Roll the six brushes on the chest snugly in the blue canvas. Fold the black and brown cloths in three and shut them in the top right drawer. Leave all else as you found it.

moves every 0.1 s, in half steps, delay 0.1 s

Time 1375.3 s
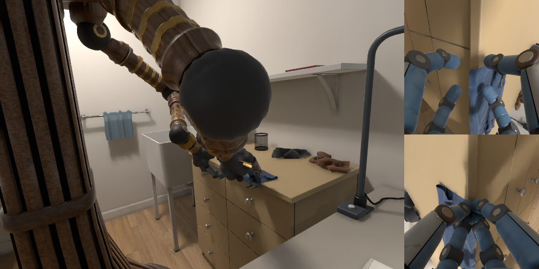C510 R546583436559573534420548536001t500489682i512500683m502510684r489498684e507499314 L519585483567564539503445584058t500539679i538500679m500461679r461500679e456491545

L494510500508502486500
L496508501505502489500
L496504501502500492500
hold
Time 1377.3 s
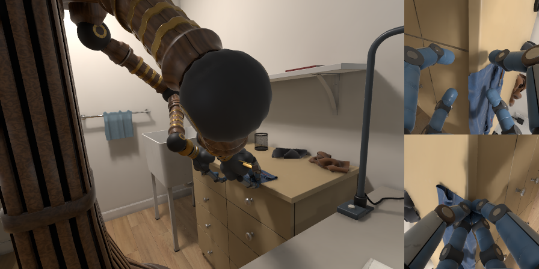C510 R546583436559573534420548536001t500489682i512500683m502510684r489498684e507499313 L521586484569561539502444583079t500549679i549500679m500450679r450500679e457490545

L508498507496500505500
L510498507
L510498507499500504500
L510498507498500506500
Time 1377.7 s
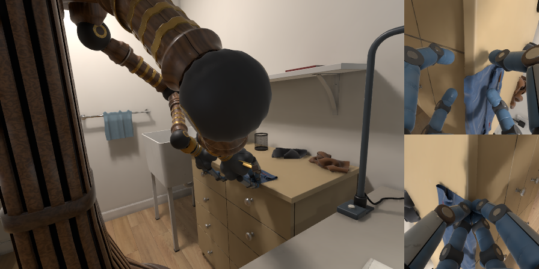C510 R546583436559573534420548536001t500489682i512500683m502510684r489498684e507499313 L523586486566564538504446584079t500549679i549500679m500450679r450500679e457489546

L510498507497500503500
L510498507497500503500
L508498507496500505500
L507496506496500507500
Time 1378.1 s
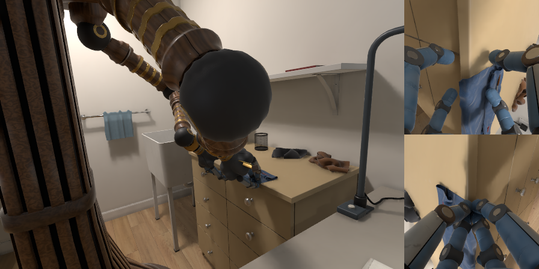C510 R546583436559573534420548536001t500489682i512500683m502510684r489498684e507499313 L526586487564567537506447585079t500549679i549500679m500450679r450500679e458487548

L505494506493500510500
L503492505492500514500
L501492502492500514500
L500492500493500510500
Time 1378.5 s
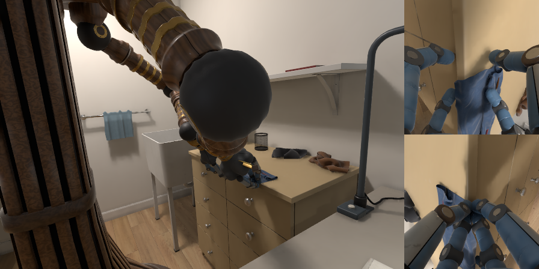C510 R546583436559573534420548536001t500489682i512500683m502510684r489498684e507499313 L526585488558574533510453588079t500549679i549500679m500450679r450500679e458483551

L498492499496500507500
L498492501496500505500
L496492501496500505500
L496490501
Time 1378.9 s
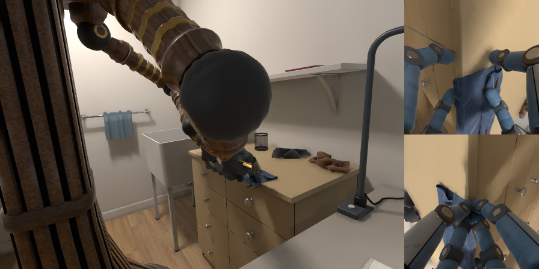C510 R546583436559573534420548536001t500489682i512500683m502510684r489498684e507499313 L526584487554578531513456589079t500549679i549500679m500450679r450500679e457481553

L496490499499500502500
L496490499
L496490499
L496490501
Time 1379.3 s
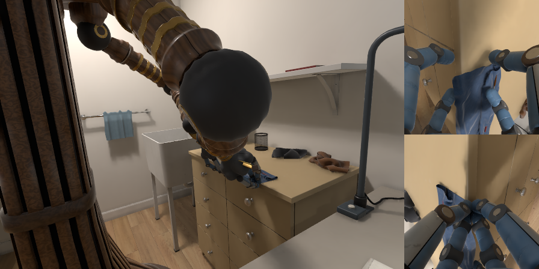C510 R546583436559573534420548536001t500489682i512500683m502510684r489498684e507499313 L526582487553579531513456589079t500549679i549500679m500450679r450500679e458480553

L496490501
L496490499
L498492499
hold
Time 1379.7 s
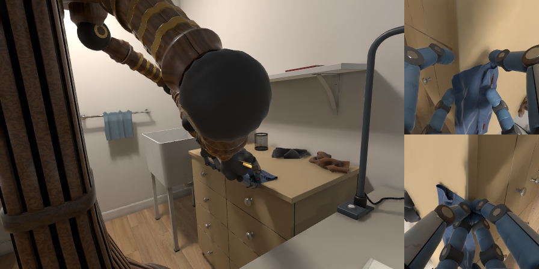C510 R546583436559573534420548536001t500489682i512500683m502510684r489498684e507499313 L526580487553579531513456589079t500549679i549500679m500450679r450500679e458479554

L498498501
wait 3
L498498499
hold
hold
L498500499497504497500t500494500i494500500m500506500r505500500
L496502499493506496500
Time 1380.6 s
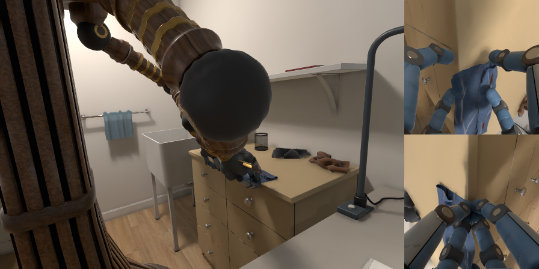C510 R546583436559573534420548536001t500489682i512500683m502510684r489498684e507499313 L526580487555579529514458590074t500546679i547500679m500453679r452500679e457479554

L496502499491506495500t500494500i494500500r505500500
L497502497491508495500t500494500i494500500m500506500r505500500
L497502497493508496500t500494500i494500500m500506500r505500500
L499500498493508496500t500494500i494500500m500506500r505500500
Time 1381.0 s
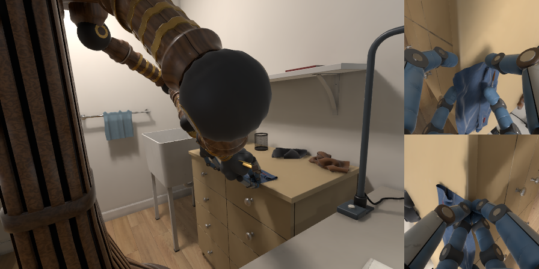C510 R546583436559573534420548536001t500489682i512500683m502510684r489498684e507499313 L526581486558578521518462591059t500538679i540500679m500460679r458500679e454478558

L498500499491508495500t500494500i494500500m500506500r505500500e489488516
L498502499491506495500t500494500i499500500m500506500r505500500
L499502498495504496500t500494500i499500499m500506500r505500500
L499500496t500494500m500506500r505500500
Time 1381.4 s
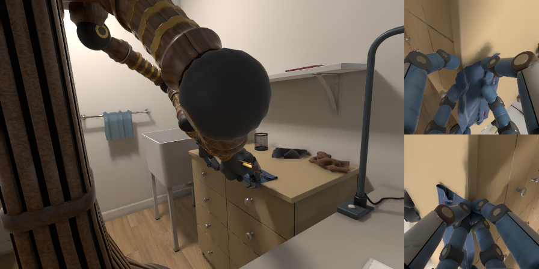C510 R546583436559573534420548536001t500489682i512500683m502510684r489498684e507499313 L526581485561578515520466592047t500532679i538500680m500466679r463500679e452477560

L497498495t500494500m500506500r505500500
L495498494t500494500m500506500r506500500
L495498494t500494500m500506500r506500500
L495500494t500494500m500506500r506500500
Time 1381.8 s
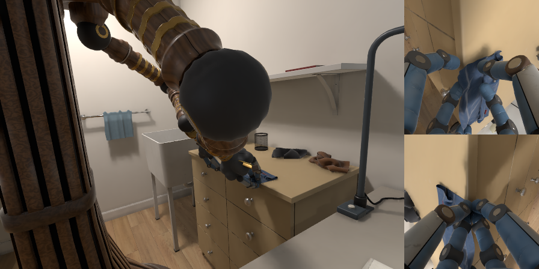C510 R546583436559573534420548536001t500489682i512500683m502510684r489498684e507499313 L525581484561578515520466592032t500524679i538500679m500473679r470500679e452478560

L497500495t500494500m500506500r506500500
L497500495t500494499m500506499r506500499
L497500495t500494499m500507499r506500499
L495500494t500494500m500506500r506500500
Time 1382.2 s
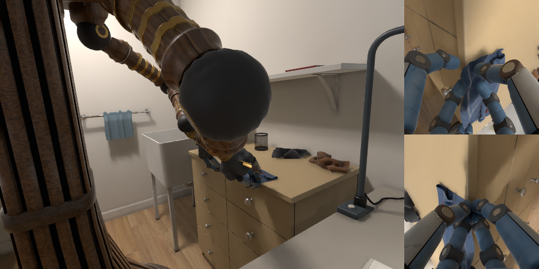C510 R546583436559573534420548536001t500489682i512500683m502510684r489498684e507499313 L525581482561578515520466592016t500516679i538500679m500481679r478500679e452478559

L495500494t500495500m500505500
L496500493t500495500m500506500r505500500
L498500493t500494500m500506500r506500500
L497500495t500495500m500506500r506500500
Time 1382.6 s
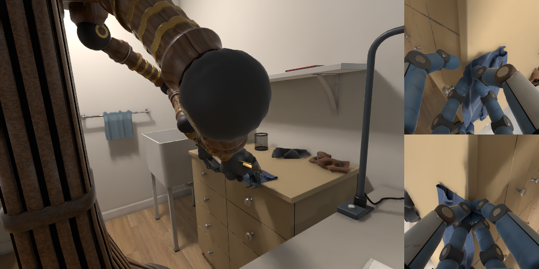C510 R546583436559573534420548536001t500489682i512500683m502510684r489498684e507499313 L525582481561578515520466592005t500510679i538500679m500486680r482500679e453479558

L495500494504496501500t500494500m500506499r506500500
L495500494507494504500t500494500m500507499r506500499
L496500493507494504500t500494500m500508501r507500499
L498500493507494504500m499510499r508500498
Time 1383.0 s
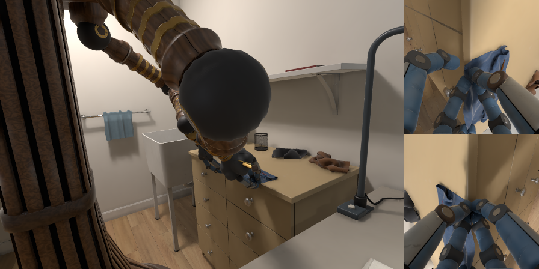C510 R546583436559573534420548536001t500489682i512500683m502510684r489498684e507499313 L525582480559578520518463591000t500507681i538500679m501488682r486500681e455481555

L497500495509492505500m499504496r509500499
L499500498509492505500t500495498r510499500
L499498498507492504500r512499498
L499498498508494502500t500492496i496500499m499512496r511500493
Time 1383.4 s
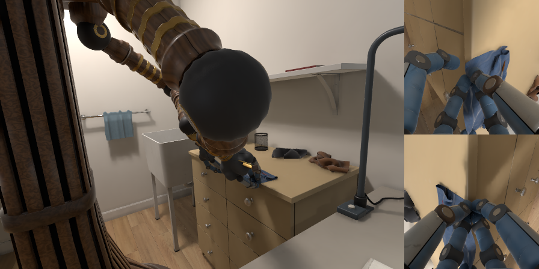C510 R546583436559573534420548536001t500489682i512500683m502510684r489498684e507499314 L524582479555579528514459590000t500507682i538500679m501488681r488500685e459483550

L498498499506496502500t500489494i491500497m499517494r516500488
Lt500487493i490500496m498519492r518501487
Li492500497m498519492
Lt500486493m498518491
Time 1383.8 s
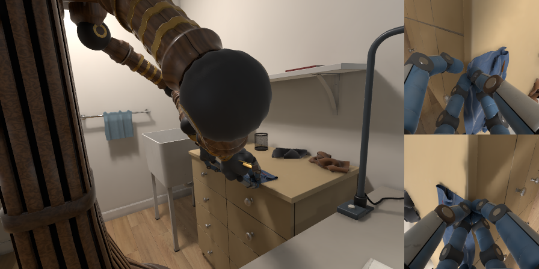C510 R546583436559573534420548536001t500489682i512500683m502510684r489498684e507499314 L524582479553579531513456589000t500508682i528500675m502490683r488500682e460484548

Lm498519491
Lt500485492i498500499m498519490r519499489
Lt500484492m498520490r520499489
hold
Lm498521489
Lt500483492i498500500r521499489
hold
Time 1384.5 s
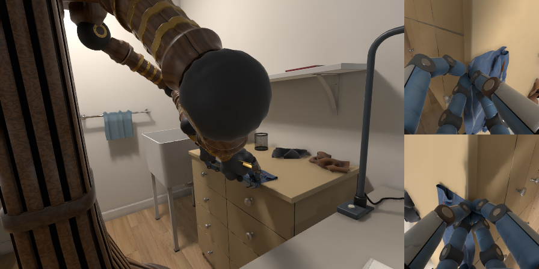C510 R546583436559573534420548536001t500489682i512500683m502510684r489498684e507499313 L524582479553579531513456589000t500508683i525500674m503491683r488501683e460484548

Lm498522488r522499488
Lt500483491i498500499r523500488
Lm497523488r524500488
R499494502 L496496501t500482491
R501492502499500502500 L496492501501500498500i499500499m497524487r524500487
R504488501499500504500 L498488501m497524487
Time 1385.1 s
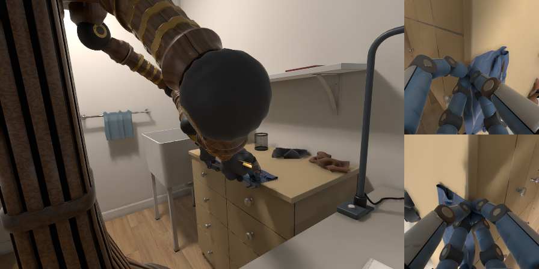C510 R546582436559573534420548536001t500489682i512500683m502510684r489498684e508499314 L524582479554579531513456589000t500508683i523500674m503491683r488500684e460483548

R504486501497500503500 L497486503501500496500i498500500m497525487r525500487
R505484504497500503500 L497484503t500481490r526500486
R505484506499500504500 L497484503503500497500i498500499m497526486
R507482504499500504500 L499484502502500499500r527500485
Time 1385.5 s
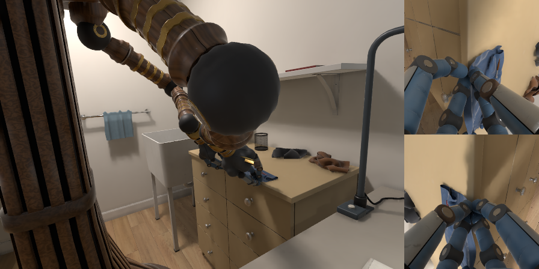C510 R548580437557575533419546535001t500489682i512500683m502510684r489498684e511497314 L524578479555577531512455589000t500508683i521500673m503491683r489500684e460482549

R507482504497500503500 L501484502499500502500m496527486
R507482504497500503500 L505482504t500480490i499500500
R507480506497500503500 L507484506498500501500m496527485r528500484
R507482506 L508484507497500503500t500479489
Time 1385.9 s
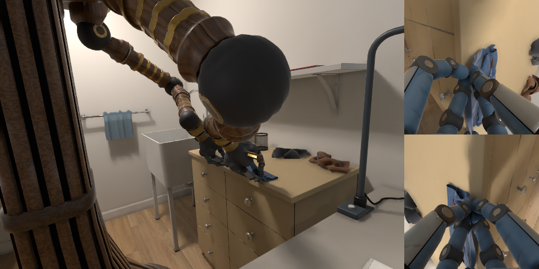C510 R550576438554578531417544534001t500489682i512500683m502510684r489498684e514495315 L526575480555578531513456589000t500508683i520500672m504492683r489500684e460480550

R507482506499500504500 L508484507m496527485
R508484507496500505500 L508486507497500503500
R510484507496500505500 L508488507496500507500
R510486507496500505500e516494511 L510486507496500507500
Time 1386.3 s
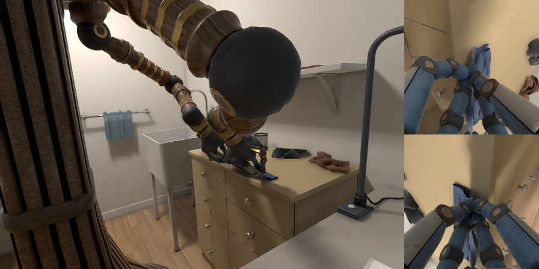C510 R552573439552580530416543533001t500489682i512500683m502510684r489498684e518493317 L528572481552580530514458590000t500508683i519500672m504492683r489501684e460478552

R510488507496500505500e516494511 L508488507496500505500i499500499
R508490507496500505500e518492511 L507490506496500505500
R507490506496500505500e516494511 L507492506
R505492506e512496508 L505494506499500504500
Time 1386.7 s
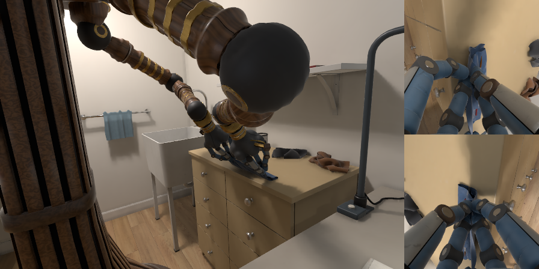C510 R554571440549583528414540532001t500489682i512500683m502510684r489498684e521491319 L530570482549583528516461591000t500508683i519500672m504492683r489501684e461475554

R503494503499500502500 L501496504
hold
L498498499
hold
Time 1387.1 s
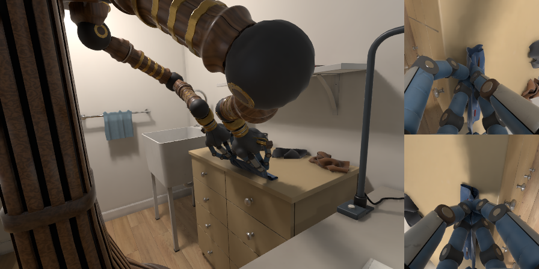C510 R555570441547584527413539532001t500489682i512500683m501510684r489498684e522491319 L530570483547584527516461591000t500508683i519500672m504492683r489501684e461474554

hold
hold
hold
hold
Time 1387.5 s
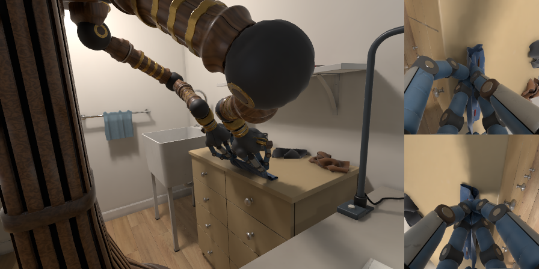C510 R555570441547584527413539532001t500489682i512500683m501510684r489498684e522491319 L531570483547584527516461591000t500508683i519500672m504492683r489501684e461474554

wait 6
R499498502 L499498502
R501496502499500502500 L503496505498500501500
R503494505 L505494506
R507492506498500501500 L507492506499500502500
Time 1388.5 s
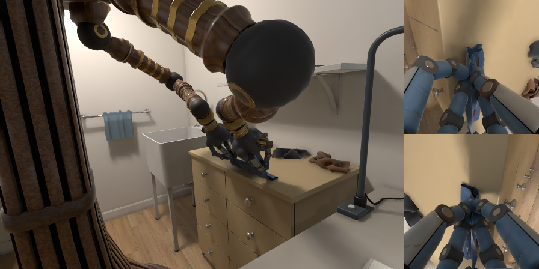C510 R555570441547584527413538532001t500489682i512500683m501510684r489498684e523490320 L531570483547584526517462591000t500508683i519500672m504492683r489501684e461474555

R508492507497500503500 L507492506499500504500
R508490507 L507490506
R509488505497500503500 L507490506497500503500
R505488504497500503500 L507488506497500503500
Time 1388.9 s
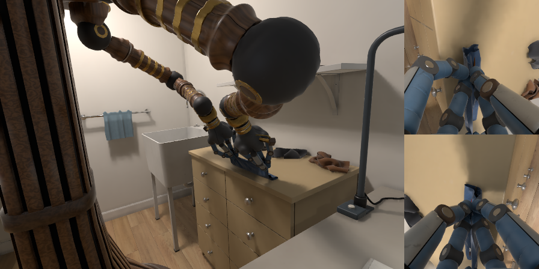C510 R558568442545585526412537531001t500489682i512500683m501510684r489498684e526489322 L533568484545586526518463591000t500508683i519500672m504492683r489501684e461472556

R507488506499500504500 L507488506
R507488506 L505488506499500502500
R505488504499500502500 L505488506499500504500
R505486504498500501500 L505486506e505484504
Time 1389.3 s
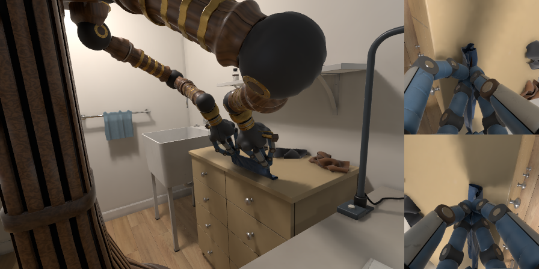C510 R559566443543587525411535531001t500489682i512500683m501510684r489498684e528487323 L535566486543587525518465592000t500509683i519500672m504492683r489500684e461470556

R505484506 L505484504498500501500e505484504
R503486505499500502500 L505484504
R501486502499500502500 L503488505499500502500
R501486502 L501488502499500502500
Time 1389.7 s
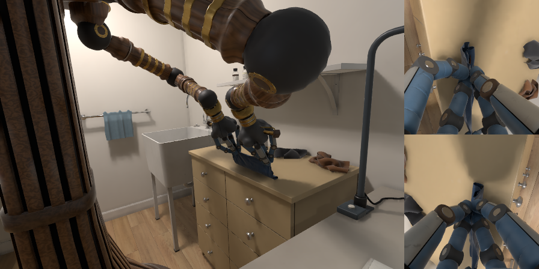C510 R561563444541588524411534530001t500489682i512500683m501510684r489498684e530486324 L537563487542588524519466592000t500509683i519500672m504492683r489500684e462467557

R501490502 L499490502
R499492502499500502500 L499492502
hold
hold
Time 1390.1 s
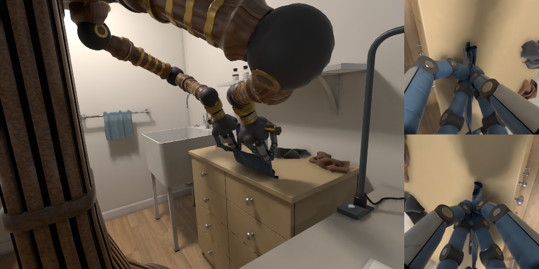C510 R561561444540588524411533530001t500490682i512500683m501510684r489498684e531485325 L537561487541588523519467592000t500509683i519500672m504492683r489500684e462466558

hold
hold
hold
hold
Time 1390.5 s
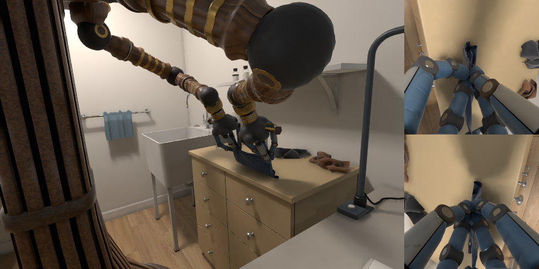C510 R561562444540588524411533530001t500489682i512500683m501510684r489498684e531485325 L537561487541588523519467592000t500509683i519500672m504492683r489500684e462466558

R498498499
hold
hold
hold
hold
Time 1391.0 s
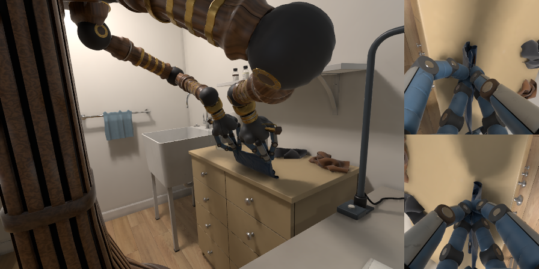C510 R561562444540588524411533530001t500490682i512500683m501510684r489498684e531485325 L537561487541588523519467592000t500509683i519500672m504492683r489500684e462466558

hold
hold
R498496501 L498496501
R499494502 L498494501
R499492502 L499492502
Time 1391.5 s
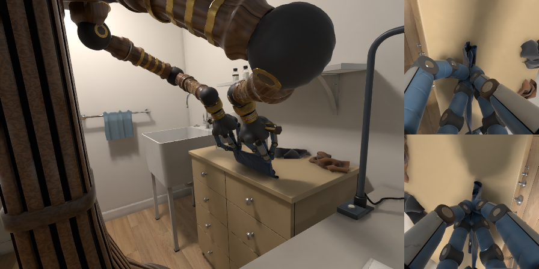C510 R561561444541588524411533530001t500490682i512500683m501510684r489498684e531484325 L537561487541588523519467592000t500509683i519500672m504492683r489500684e462466558

R499490502 L501490502
R499488502 L501488502
R501488502 L499488502
R501490502 L499490502
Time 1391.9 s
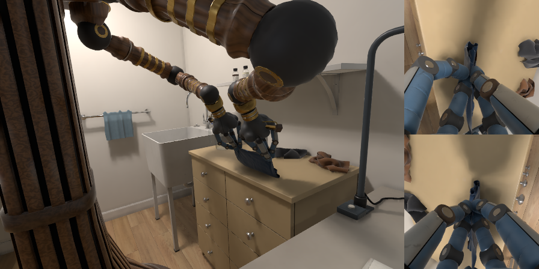C510 R562559445541588524411533530001t500490682i512500683m501510684r489498684e532483325 L538559487541588523519467592000t500509683i519500672m504492683r489500684e462465558

R499490502 L501490504
R499488502 L501490504
R499488502 L499490502
R499490502 L498492499
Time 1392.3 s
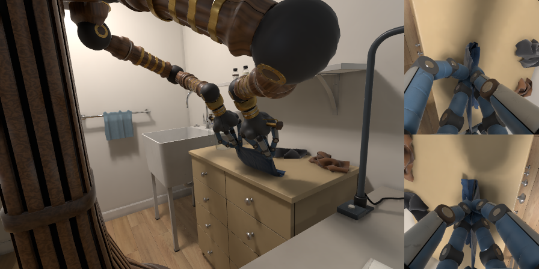C510 R563557445540588524411533530001t500490682i512500683m501510684r489498684e532483325 L539557488541588523519467592000t500509683i519500672m504492683r489500684e462464559

R499494502 L499494502
R499496502 L499496502
hold
hold
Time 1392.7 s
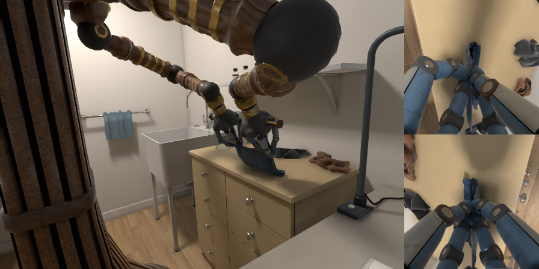C510 R563556445540588524411533530001t500490682i512500683m501510684r489498684e533482325 L539556488541588523519467592000t500509683i519500672m504492683r489500684e462463559

hold
hold
hold
hold
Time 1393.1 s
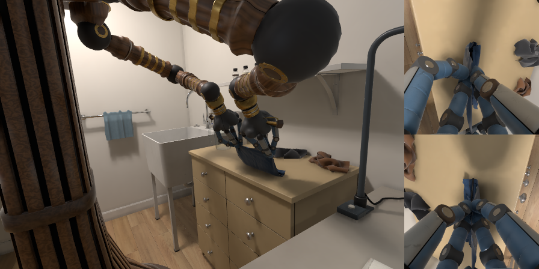C510 R563557445541588524411533530001t500490682i512500683m501510684r489498684e533482325 L539556488541588523519467592000t500509683i519500672m504492683r489500684e463463559

hold
hold
hold
hold
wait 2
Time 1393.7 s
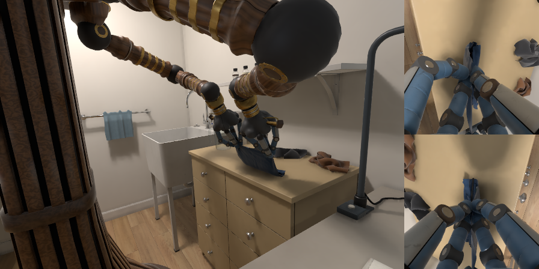C510 R563557445541588524411533530001t500490682i512500683m501510684r489498684e533482325 L539556488541588523519467592000t500509683i519500672m504492683r489500684e462463559

hold
R494500498 L494500498
R490500497501500498500 L490500497
R489502495501500496500 L487502494501500498500
R487504494501500496500 L485504494501500496500
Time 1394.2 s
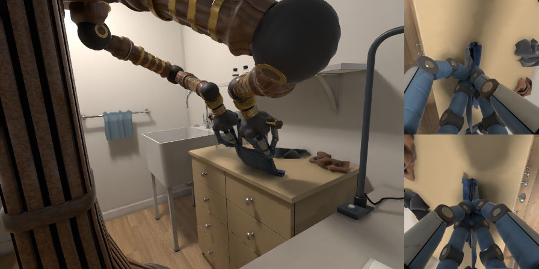C510 R562557445542588524411534530001t500490682i512500683m501510684r489498684e532483324 L538557487542588524519466592000t500509683i519500672m504492683r489500684e462464559

R483506493501500496500 L483506493502500494500
R481506492502500494500 L481508492504500495500
R480508490504500495500e479516487 L480510490504498495500
R478512489504500495500 L480510490504498495500
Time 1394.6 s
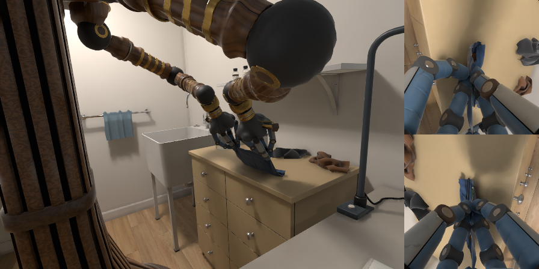C510 R559559443544586526412536531001t500490682i512500683m501510684r489498684e528485322 L534559485545586525517464592000t500509683i519500672m504492683r489500684e462467558

R478512489504500495500 L478512489504500495500
R478512489502500494500 L478512491504500495500
R480514490502500494500 L479514492502500494500
R479514492504500495500 L479514492502500494500
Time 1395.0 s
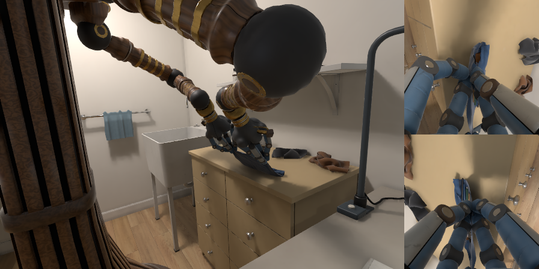C510 R554562440548583528414540532001t500490682i512500683m501510684r489498684e524488318 L530562483548583527516461591000t500509683i519500672m504492683r489500684e462470556

R479516492504500495500 L479516492504500495500
R480516490502500494500 L480518490504500495500
R482518491502500494500 L482518491504500495500e503512488
R484518491504500495500 L483518493504500495500e503512488
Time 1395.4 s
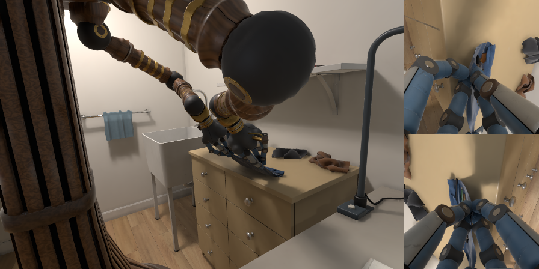C510 R551566438552580530415542533001t500490682i512500683m501510684r489498684e519490316 L526566481552580529514458590000t500509683i519500672m504492683r489500684e462474554

R484520491503500497500 L483520493504500495500e501514490
R483520493501500496500 L485520494502500494500
R487518496502500494500 L485520494502500494500
R487520496504500495500 L487520496503500497500
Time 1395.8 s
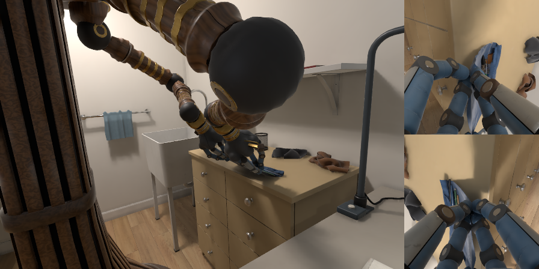C510 R548571437554578531417545534001t500490682i512500683m502510684r489498684e515492314 L524571479555578531513456589000t500508683i519500672m504492683r489500684e461477551

R487520494503500497500 L487520496503500497500
R489520495503500497500e480516496 L489522495502500494500
R491520495501500496500 L491520495
R492518498501500496500 L492518498503500497500
